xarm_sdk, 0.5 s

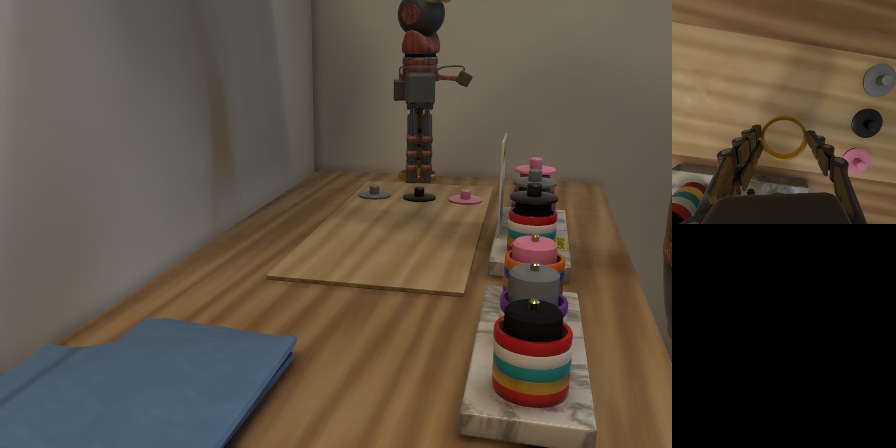R 586 -259 114, 0 -1 -100, 10 -100 1, 71. Base. Camera 505 1030 372, 17 -95 -27, -98 -18 -1
arm.set_servo_cartesian([585.6, -258.8, 114.0, 179.6, 0.0, 5.7])
arm.set_gripper_position(455)
base.move(0.0, 0.0, 0.0)

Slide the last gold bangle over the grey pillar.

arm.set_servo_cartesian([552.6, -111.9, 134.6, 180.2, 0.0, 2.8])
arm.set_gripper_position(400)
base.move(0.1, -0.1, 0.0)
